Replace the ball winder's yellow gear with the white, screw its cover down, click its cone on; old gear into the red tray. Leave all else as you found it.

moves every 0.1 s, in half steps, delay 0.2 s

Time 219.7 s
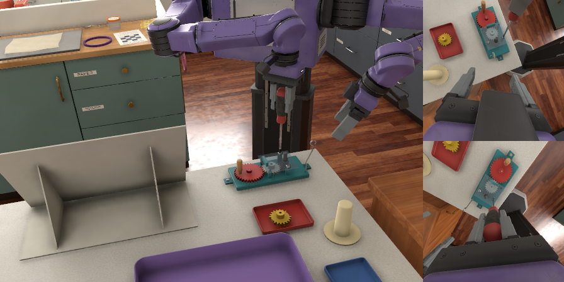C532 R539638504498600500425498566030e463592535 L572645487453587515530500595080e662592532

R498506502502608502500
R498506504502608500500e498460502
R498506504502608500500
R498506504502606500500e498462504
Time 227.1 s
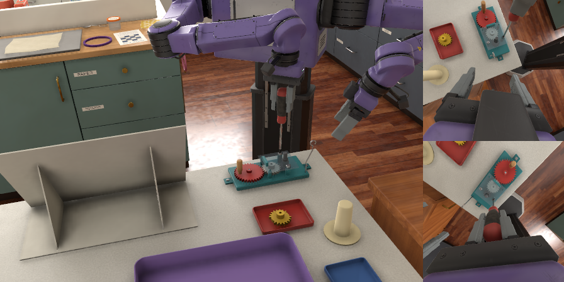C532 R539638504498600499416499555030e462593535 L572645487453587515530500595080e662592532

R498508502504606502500e500460500
R498508504504608500500e502456500
R498508504504608500500e500456502
R498508506504608500500e502456502
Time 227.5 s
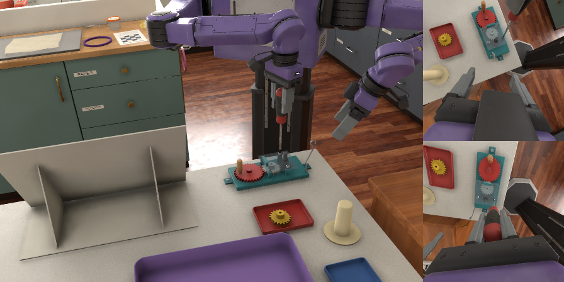C532 R539638504498600500457499590030e462586535 L572645487453587515530500595080e662592532

R498508506504606500500e498464504
R500508506504606500500e500464504
R500508506504608500500e504460504
R500508506504608498500e502458506
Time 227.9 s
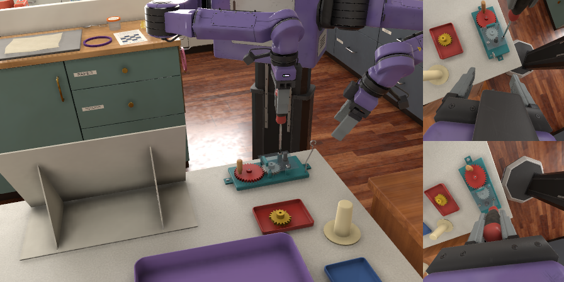C532 R538638504499600501512499599030e462579536 L572645487453587515530500595080e662592532

R500508506504608498500e504460506
R502508506504608498500e504464506
R502508504504606498500
R504508504504606498500
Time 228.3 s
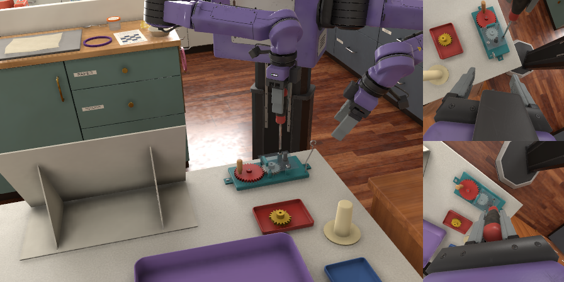C532 R538638505500600501562499578030e462572537 L572645487453587515530500595080e662592532

R504508504504606498500e509460509
R504508504504608498500e509460511
R504508504502608496500e509462511
R504508504502608496500e511460513
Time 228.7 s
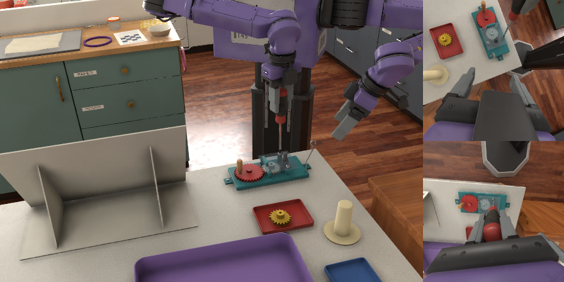C532 R538638505501600501594499534030e463565538 L572645487453587515530500595080e662592532

R504508504502606496500e513460513
R504508502502606496500e517460513
R506508502502606496500e521458513
R506508500502608498500e525458516
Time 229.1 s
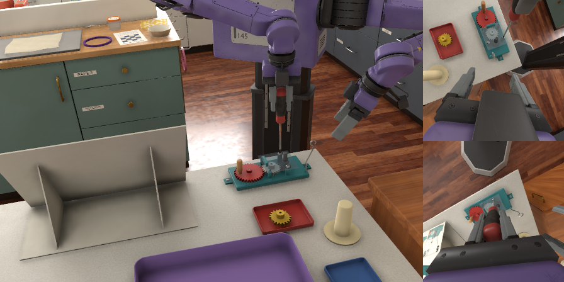C532 R538638505502600500598498479030e465559540 L572645487453587515530500595080e662593532

R504508500500608498500e527458516
R504508500500608498500e531458518
R502508500500602498500e529460518
R502508500500576498500
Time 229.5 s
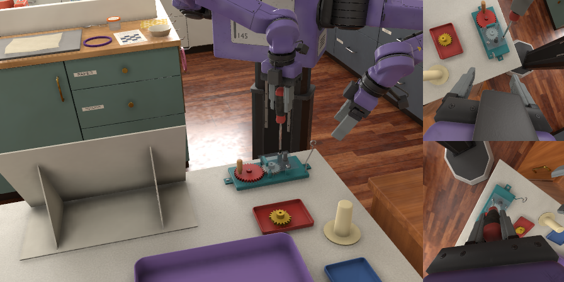C532 R539638505502600499572498431030e470552543 L572645487453587515530500595080e662592532

R502508500500546498500
hold
hold
hold
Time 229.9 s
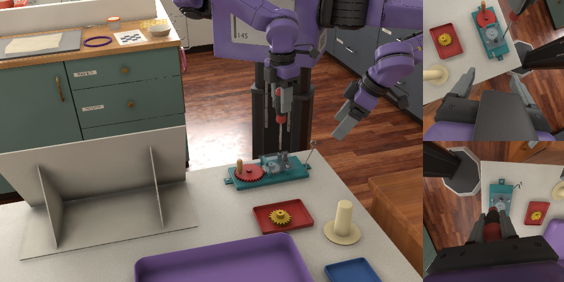C532 R539638505502600498541497409030e473548545 L572645487453587515530500595080e662592532

hold
R502498500
R502492500
R502490500
R500490500500494498500
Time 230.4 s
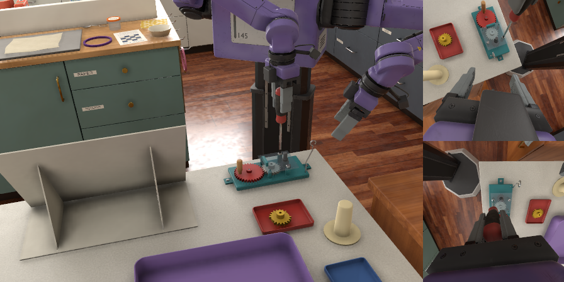C532 R539638505502600498539497408030e473547545 L572645487453587515530500595080e662592532

R500492502500454498500e479520491
R498496502500406500500e465542480
R496498502500366500500
R496500500502348500500e458574469
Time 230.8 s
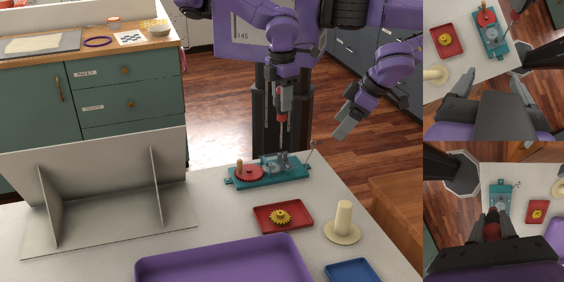C532 R539637505503600498548497412030e470549544 L573645487453587515530500595080e662592532

R496500500500342500500
R498502500500340500500e470578474
R496500498500338500500e478574476
R496500498500338500500e486576477
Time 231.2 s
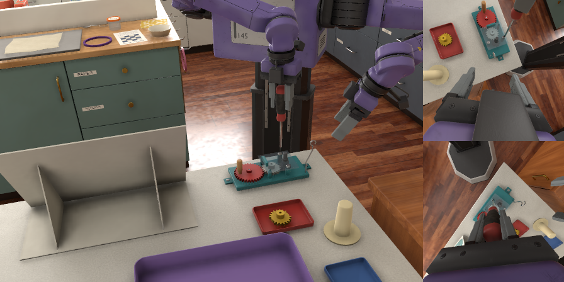C532 R539637506503600501596497472030e464560540 L572645487453587515530500595080e662592532

R496500498500338500500
R498502498500338500500e493570484
R498500498500338500500e497568486
R500500498500338500500e503568486
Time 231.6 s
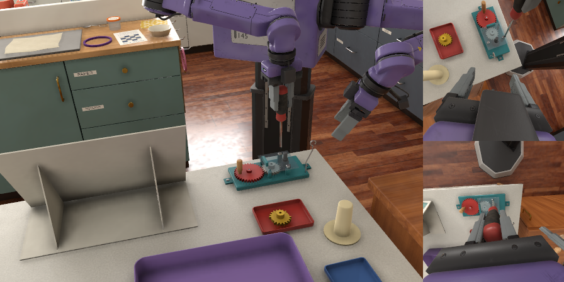C532 R538637505502600503584497554030e462571537 L572645487453587515530500595080e662592532

R500500498500338500500e501570490
R500500498498338500500
R502500498498338500500e507570492
R502500498498336500500
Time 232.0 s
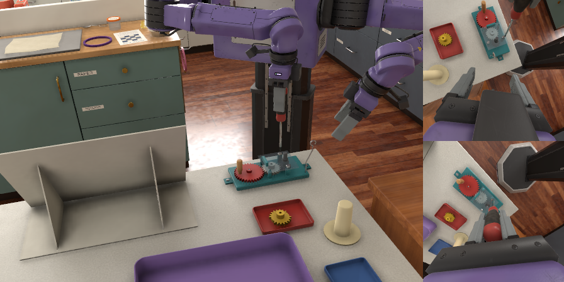C532 R538637505499600503515497599030e462581535 L572645487453587515530500595080e662592532

R502500498500336500500e512572497
R502500498500338500500
R502500500500338500500e512574503
R502500500500338500500
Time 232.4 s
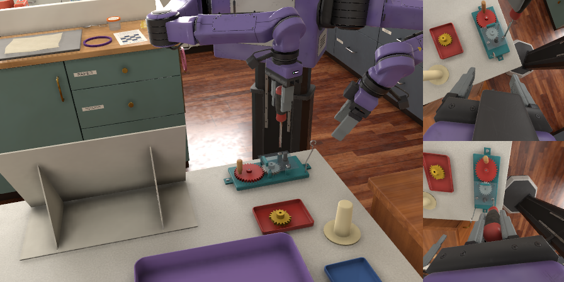C532 R539637504497600501434498575030e463591535 L572645487453587515530500595080e662592532

R504500502500338500500e513576509
R504500500500346500500
R502502500498386500500e508540507
R500504500498432500500
